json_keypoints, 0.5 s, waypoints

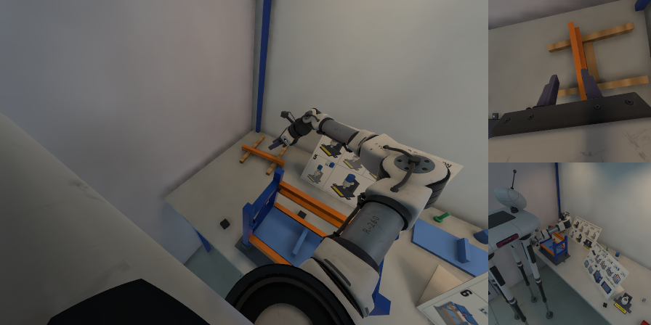R 832 240 138, -5 62 -79, 100 1 -5, 42. Base. Head 32 46. Camera 239 42 642, 59 36 -72, 52 -85 0
{"arm": {"points": [838.0, 166.4, 232.4, 801.2, 240.0, 139.8, 863.3, 240.8, 136.6]}, "base": [0.0, 0.0, 0.000], "head": [0.551, 0.800]}

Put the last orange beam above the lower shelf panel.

{"arm": {"points": [847.6, 173.6, 217.5, 816.2, 247.4, 123.1, 878.4, 247.1, 122.6]}, "base": [-0.2, -0.2, 0.000]}
